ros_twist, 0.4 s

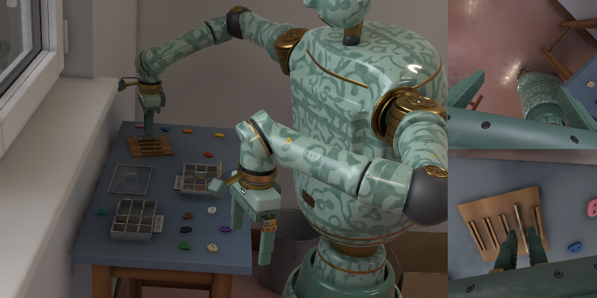R 383 -556 46, 1 0 -100, -14 -99 0, 16. L 455 280 190, -1 0 -100, 0 -100 0, 110. Base. Camera 963 1216 868, -39 -82 -42, -92 39 7

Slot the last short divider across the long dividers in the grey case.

right_twist: {linear: {x: 0.002, y: 0.003, z: -0.007}, angular: {x: 0.00, y: 0.00, z: 0.00}}
right_gripper: {position: 0.016}
left_twist: {linear: {x: 0.000, y: 0.000, z: 0.000}, angular: {x: 0.00, y: 0.00, z: 0.00}}
left_gripper: {position: 0.110}
cmd_vel: {linear: {x: 0.000, y: 0.000}, angular: {z: 0.000}}
